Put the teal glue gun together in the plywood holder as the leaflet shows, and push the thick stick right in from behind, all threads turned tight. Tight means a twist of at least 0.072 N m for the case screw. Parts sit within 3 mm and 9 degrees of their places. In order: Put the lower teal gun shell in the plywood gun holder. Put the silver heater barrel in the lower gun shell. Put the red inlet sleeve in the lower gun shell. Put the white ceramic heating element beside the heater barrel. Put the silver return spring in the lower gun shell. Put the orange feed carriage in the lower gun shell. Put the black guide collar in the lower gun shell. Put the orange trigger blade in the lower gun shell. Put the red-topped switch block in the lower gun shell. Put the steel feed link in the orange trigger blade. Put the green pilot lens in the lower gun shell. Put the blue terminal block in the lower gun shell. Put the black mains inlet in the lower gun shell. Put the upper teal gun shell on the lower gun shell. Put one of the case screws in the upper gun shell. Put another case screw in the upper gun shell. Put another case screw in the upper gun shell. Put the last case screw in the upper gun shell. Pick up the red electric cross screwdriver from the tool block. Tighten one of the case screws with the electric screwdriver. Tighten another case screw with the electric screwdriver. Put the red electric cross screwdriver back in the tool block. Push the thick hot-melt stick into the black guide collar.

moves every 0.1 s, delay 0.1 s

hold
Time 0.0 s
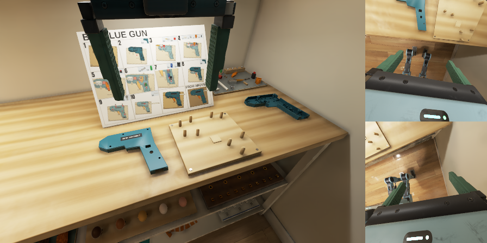C541 R607522299500600500598500520110e628485228 L496525295500600500598500521110e429495266 E489540

hold
Le501507505
hold
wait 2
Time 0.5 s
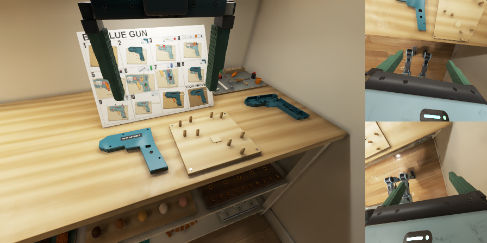C541 R607522299500600500598500520110e628485228 L496525295500600500598500520110e429497267 E489540

hold
B501498506
B503495517
B505492529
B507489541
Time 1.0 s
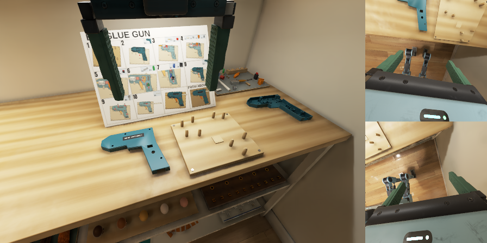C540 R607522299500600500598500520110e628485230 L496525295500600500598500520110e429497267 E489540

B509486551
B511483560
B512481567
B513480572
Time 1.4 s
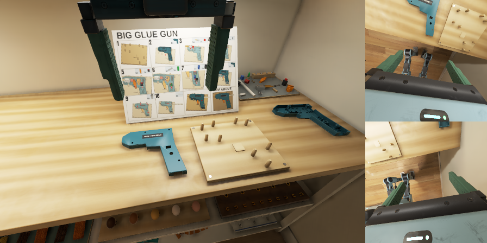C540 R607522299500600500598500520110e628485232 L496525295500600500598500521110e428497266 E489540

B513480574
B513480575
B513480573
B513481569
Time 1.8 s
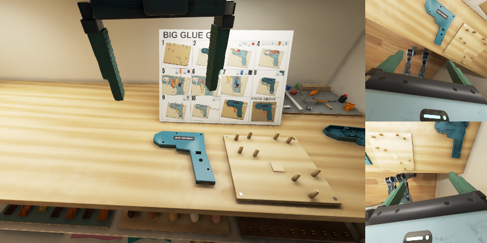C541 R607522299500600500598500520110e628485232 L496525295500600500598500520110e428497266 E489540

B511483563
B510485556
B508487546
B506490535
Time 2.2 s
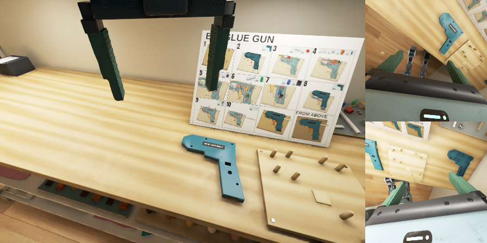C541 R607522299500600500598500520110e628485230 L496525295500600500598500520110e429497266 E489540

B503494523
B501497510
hold
hold
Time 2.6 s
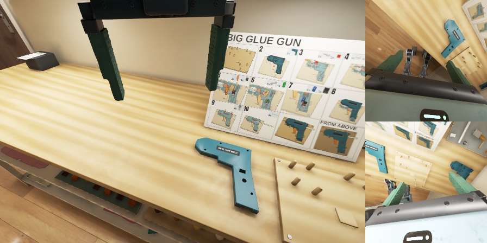C541 R607522299500600500598500520110e628485228 L496525295500600500598500520110e430497267 E489541

hold
hold
E499500
E495502
E492503
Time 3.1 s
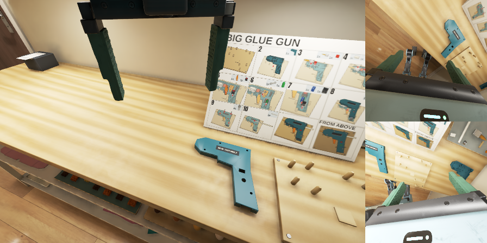C541 R606522300500600500598500521110e628485229 L495525295500600500598500521110e429497267 E488541

hold
hold
hold
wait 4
R506507499500496500476
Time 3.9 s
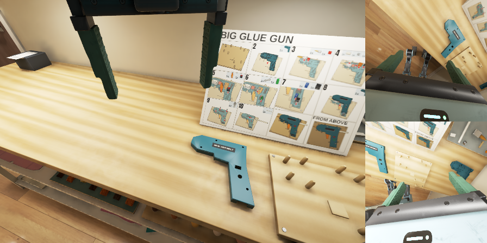C541 R605522302500600500597500523110e628485232 L494524295500600500597500523110e428497265 E487541

R515515497500492500500
R526527495500486500500
R535536493500480500500
R540542492500477500500e527542489
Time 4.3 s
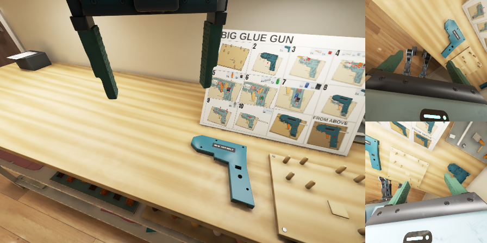C541 R613531301500600500592500539086e638497229 L494524295500600500597500523110e428497265 E487541

R542545492500476500500e521538486
R542545492500476499500e515532484
R543545492499476499500e510523483
R542543492499476499500
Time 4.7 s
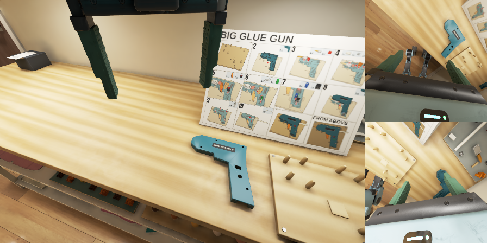C541 R631550298499600500572500569086e645511223 L494524295500600500597500523110e428497265 E487541

R540541492500477499500
R535535493500481499500
R528528494500486499500
R517521496500491499500
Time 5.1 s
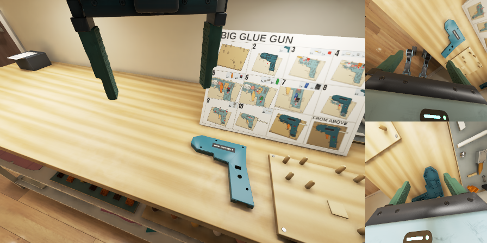C541 R646566295500600500549500587086e646515219 L494525295500600500597500523110e428497265 E487541

R509515498500495499500
R503508499
R501502500500500500500
hold
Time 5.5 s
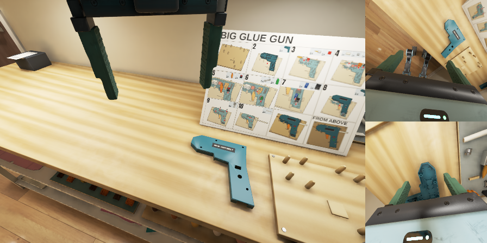C541 R651573294500600500540500591086e646516218 L494525295500600500597500523110e428497265 E487541

hold
R500509501500500500486
R500518502
R500524501
